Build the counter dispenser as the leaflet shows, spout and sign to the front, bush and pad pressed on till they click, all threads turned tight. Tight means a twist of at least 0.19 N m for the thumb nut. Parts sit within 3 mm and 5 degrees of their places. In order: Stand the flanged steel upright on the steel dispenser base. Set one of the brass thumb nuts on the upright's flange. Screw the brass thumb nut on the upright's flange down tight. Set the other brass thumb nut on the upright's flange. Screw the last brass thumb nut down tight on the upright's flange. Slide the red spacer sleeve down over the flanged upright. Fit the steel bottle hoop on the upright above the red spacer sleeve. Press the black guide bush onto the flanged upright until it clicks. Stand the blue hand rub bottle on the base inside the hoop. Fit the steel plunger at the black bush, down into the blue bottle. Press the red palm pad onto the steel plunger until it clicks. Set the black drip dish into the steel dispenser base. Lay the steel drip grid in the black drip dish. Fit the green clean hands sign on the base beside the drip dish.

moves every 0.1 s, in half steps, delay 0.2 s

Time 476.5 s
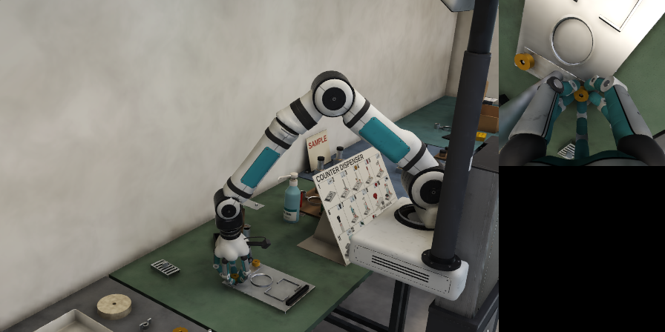C522 R496731601510599513413515453023t500482648i518494647m511516647r488517647l481493647e554591591

Rt500510496i491503495m494491495r507490495l511504495
R502502501502504501500t500516492i484505488m488484489r512483489l520507489
R502502501502510501500t500517492i482506487m487483488r513482488l521507488
R502500501502514501500
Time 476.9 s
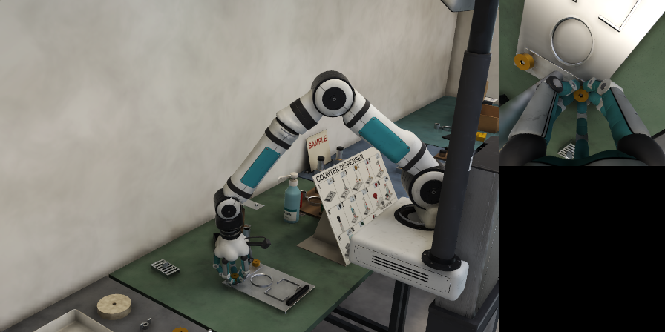C522 R496731601510599513413515453022t500482647i515495648m511515647r488517647l481494647e554591591

R502500501503516503500l521505488
R500500500502516504500m486485488r512482488
R500500500500516503500t500517490i481508487m484484486r513480487l523504487
R502500501502516501500t500519489i479509485m482482485r514478485l525505485
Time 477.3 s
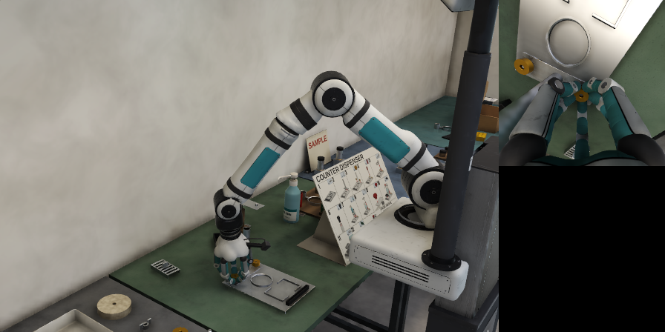C522 R496731601510598514409515462019t500484647i514494646m511513646r490516646l482495646e553591591

R502500501502516501500t500521487i476510482m480481482r514476482l528505482
R502500501503516503500i476511482l528504482
R502500501502518504500l528503482
R503500500500518503500m479482482
